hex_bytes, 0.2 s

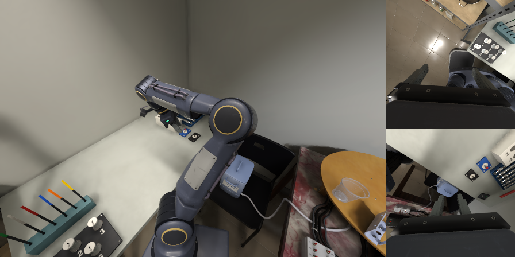R -66 403 467, 39 91 15, -17 -9 98, 33. L -438 242 -253, 0 100 0, 17 0 99, 110. Base. Head -80 41. Camera 1488, 0 66 75, 100 0 0

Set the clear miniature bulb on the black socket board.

6BF97395D7F8785799BBD800800800800800800000800800800800800
